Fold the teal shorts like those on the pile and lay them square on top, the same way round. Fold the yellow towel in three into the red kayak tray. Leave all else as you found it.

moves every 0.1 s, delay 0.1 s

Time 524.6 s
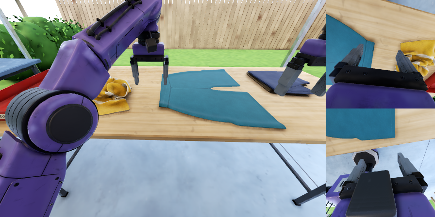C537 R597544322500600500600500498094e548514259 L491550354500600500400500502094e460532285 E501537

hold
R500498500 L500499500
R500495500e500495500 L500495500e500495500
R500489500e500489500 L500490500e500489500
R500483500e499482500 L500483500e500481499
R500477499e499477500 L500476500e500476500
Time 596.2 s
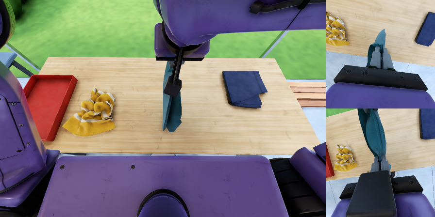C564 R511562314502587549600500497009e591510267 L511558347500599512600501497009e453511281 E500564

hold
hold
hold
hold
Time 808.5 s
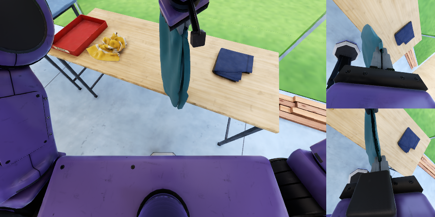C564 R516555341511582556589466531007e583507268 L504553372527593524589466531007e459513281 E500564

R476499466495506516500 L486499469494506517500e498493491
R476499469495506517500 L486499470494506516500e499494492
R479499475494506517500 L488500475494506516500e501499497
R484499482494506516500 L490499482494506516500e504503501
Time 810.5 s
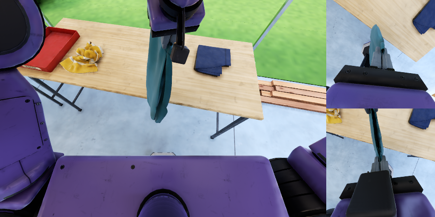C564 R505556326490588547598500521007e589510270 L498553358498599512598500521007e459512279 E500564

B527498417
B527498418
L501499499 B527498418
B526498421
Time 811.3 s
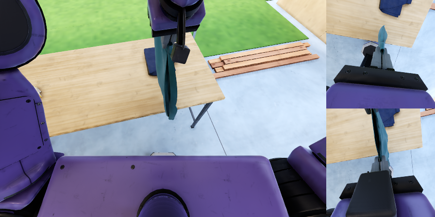C564 R505556326490588547598500521007e589510270 L498553358498599512598500521007e459512278 E500564

L498499498 B510499468
R498499498 B506499480
R498499498 L497499498 B504499492
L497499498500500500500 B507500499
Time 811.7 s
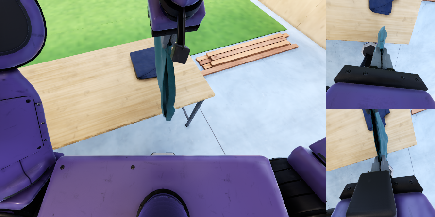C564 R505556326490588547598500521007e589510270 L498553358498599512598500521007e459512278 E500564

L497499499 B515500501
B526500501
B536500502
B545500503
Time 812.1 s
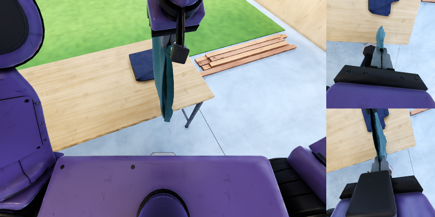C564 R505555326490587547598500521007e589510272 L498552358498599512598500521007e459512281 E500564

B553500503
B560500502
B566500502
B570500502
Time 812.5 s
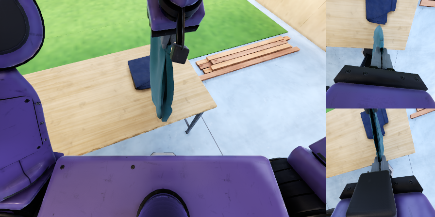C564 R505555326490588547598500521007e589510271 L498553358498599512598500521007e459512279 E500564

B573500502
B575500502
B575500502
B573500502
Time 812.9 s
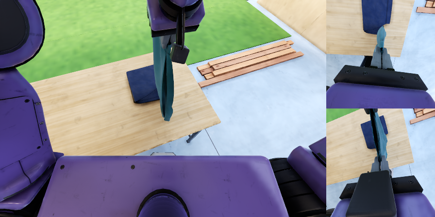C564 R505556326490588547598500521007e589510270 L498553358498599512598500521007e459512279 E500564

B569500502
B565500502
B559500501
B552500501
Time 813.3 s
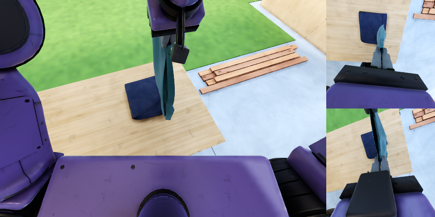C564 R505556326490588547598500521007e589510270 L498553358498599511598500521007e459512278 E500564

B543500501
B534500501
B524500500
B514500500
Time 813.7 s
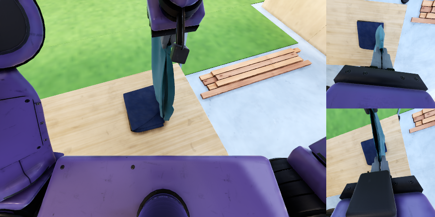C564 R505556325490588546598500521007e589510269 L498553358498599511598500521007e459512278 E500564

hold
hold
hold
hold
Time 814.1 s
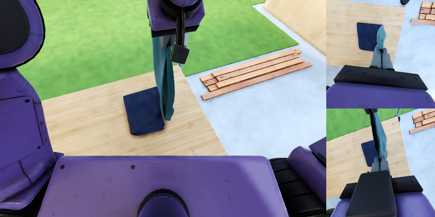C564 R505556326490588547598500521007e589510270 L498553358498599512598500521007e459512279 E500564

hold
hold
hold
hold
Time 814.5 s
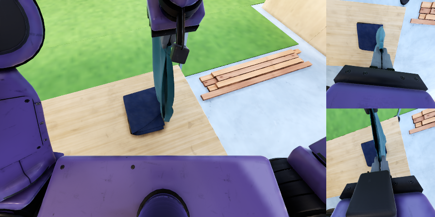C564 R505556326490588547598500521007e589510270 L498553358498599512598500521007e459512279 E500564

hold
hold
hold
hold
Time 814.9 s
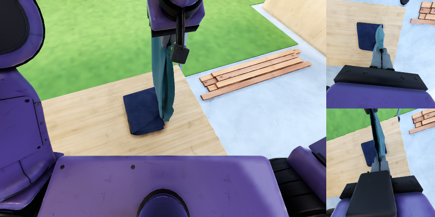C564 R505555326490588547598500521007e589510270 L498553358498599512598500521007e459512279 E500564

R500500500
hold
hold
hold
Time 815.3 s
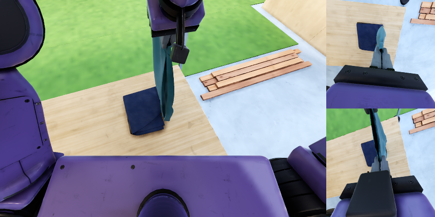C564 R505556326490588547598500521007e589510270 L498553358498599512598500521007e459512279 E500564

hold
hold
hold
hold
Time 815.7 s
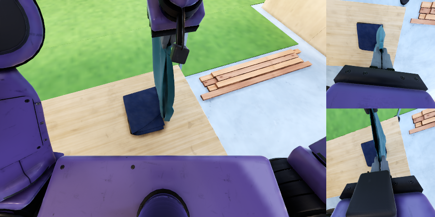C564 R505556326490588547598500521007e589510270 L498553358498599512598500521007e459512279 E500564

hold
hold
hold
hold
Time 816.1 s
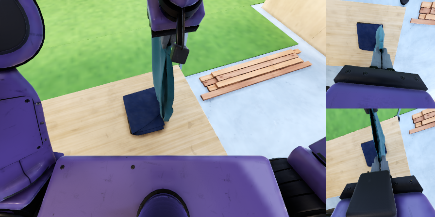C564 R505556326490588547598500521007e589510270 L498553358498599512598500521007e459512279 E500564

hold
hold
hold
hold
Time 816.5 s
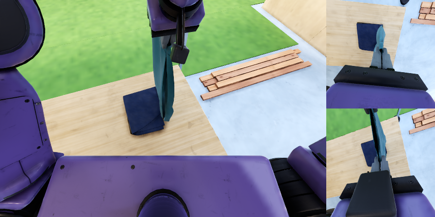C564 R505556326490588547598500521007e589510270 L498553358498599512598500521007e459512279 E500564

hold
hold
hold
hold
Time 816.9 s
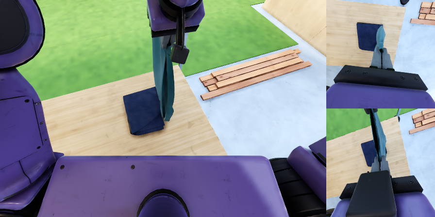C564 R505556326490588547598500521007e589510270 L498553358498599512598500521007e459512279 E500564

hold
hold
hold
hold
hold
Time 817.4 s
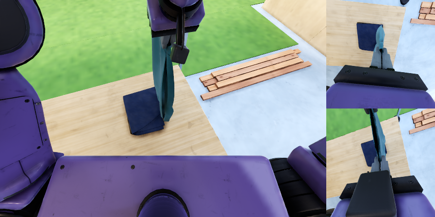C564 R505556326490588547598500521007e589510270 L498553358498599512598500521007e459512279 E500564

hold
hold
hold
hold
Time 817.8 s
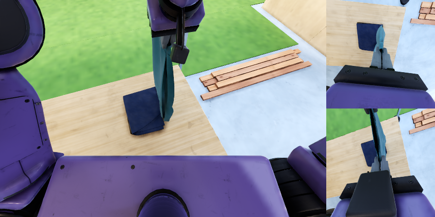C564 R505556326490588547598500521007e589510270 L498553358498599512598500521007e459512279 E500564

R500501501500499500500 L499501501500499500500
R499503502500498500500 L498503502500498500500
R499506504 L497506503e494501505
R498509505501497500500 L496508505500497500500e492502505
R498511506501497500500 L495510505
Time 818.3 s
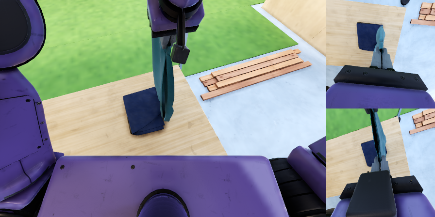C564 R505556326489588547597500522007e589511271 L497553358497599512597500523007e459512279 E500564

R498512505501497500500 L494512504500497500500
R498512503 L494512502
R497512501 L494512500
R494512499 L492512498
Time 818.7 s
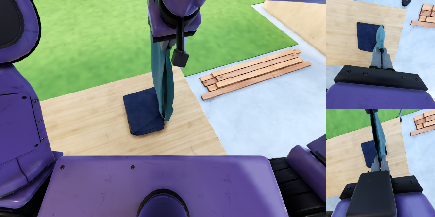C564 R504561328488587547597500525007e589512273 L495558360497599511597500525007e456512280 E500564

R492513498 L491512497
R489514497 L489513497
R487514496 L487514497
R486515495 L486514496
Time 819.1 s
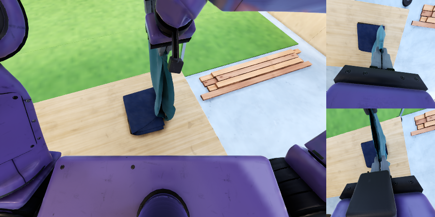C564 R502564328488587547597500525007e588512274 L493561359497599512597500526007e455511279 E500564

R485515495 L486515495
R485515495 L486515495
R485515495 L486515495
R485515496 L485516496
